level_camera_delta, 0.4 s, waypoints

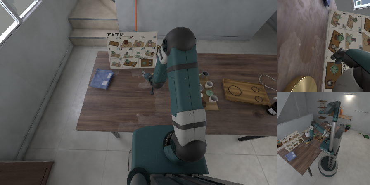R 105 771 574, 41 79 45, -74 0 67, 96, tips 15 -36 106, 21 130 107, 4 130 108. Base. Head 0 60. Camera 848, 0 87 50, 100 0 0

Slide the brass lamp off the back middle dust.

R533524530500507500500t499500500i500500500m500500500 B500500500
